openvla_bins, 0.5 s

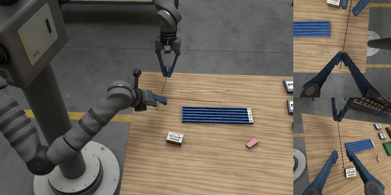R 48 16 1305, 55 9 83, 83 -19 -53, 30. L 89 -103 1408, 2 83 56, -97 -13 22, 0. Camera 1113, -4 -66 -75

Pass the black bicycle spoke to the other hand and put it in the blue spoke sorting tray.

128 128 128 128 128 128 0 128 128 128 128 128 128 29
